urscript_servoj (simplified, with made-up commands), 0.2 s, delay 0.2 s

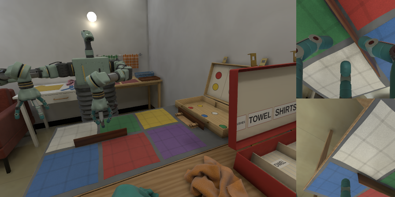R joints 89 68 -78 118 -129 124 97, 406 -357 166, 0 0 -100, 0 100 0, 142, tips 0 -82 147, 71 41 147, -71 41 147. L joints 87 -1 -85 53 -132 113 8, 596 -28 110, -1 0 -100, 99 -15 -1, 42, tips 0 29 147, 25 -15 147, -25 -15 146. Torso joints 290. Base. Camera 1303 -81 484, -85 40 -34, 44 90 -3
right: servoj([1.5465, 1.1936, -1.3643, 2.0597, -2.2449, 2.1572, 1.6923])
right: rq_move(0)
right: set_thumb([0.000, -0.082, 0.147])
right: set_index([0.071, 0.041, 0.147])
right: set_middle([-0.071, 0.041, 0.147])
left: servoj([1.5247, -0.0196, -1.4848, 0.9228, -2.3061, 1.9733, 0.1407])
left: rq_move(179)
left: set_thumb([0.000, 0.029, 0.147])
left: set_index([0.025, -0.015, 0.147])
left: set_middle([-0.025, -0.015, 0.146])
set_torso([0.290])
set_base([0.000, 0.000, 0.0000])

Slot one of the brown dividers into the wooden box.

right: servoj([1.5469, 1.1926, -1.3642, 2.0601, -2.2448, 2.1579, 1.6933])
left: servoj([1.5182, -0.0822, -1.4822, 0.8314, -2.3145, 1.9573, 0.1785])
left: rq_move(178)
left: set_thumb([0.000, 0.029, 0.146])
left: set_index([0.026, -0.015, 0.147])
left: set_middle([-0.025, -0.015, 0.147])
